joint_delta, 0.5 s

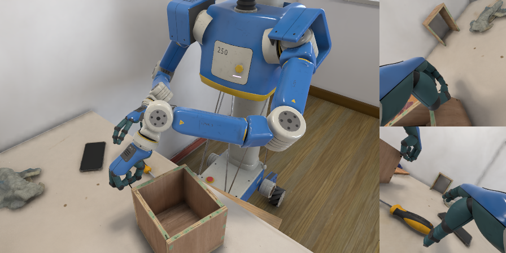R joints -5 35 -29 132 -24 -54 66, 502 -163 792, 57 15 -81, 82 -17 55, 96, tips 15 -12 123, 23 106 124, 6 106 125. L joints 61 30 -48 82 41 -74 40, 684 30 852, 0 1 -100, -97 25 0, 0, tips 18 -37 107, 19 -51 107, 6 -44 66. Torso joints 517. Base. Camera 1004 483 1443, -64 -49 -59, -61 79 0

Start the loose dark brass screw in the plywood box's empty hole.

Rt500500500 L496507507497509508491500t501497499i500502499m500500500 B500500500
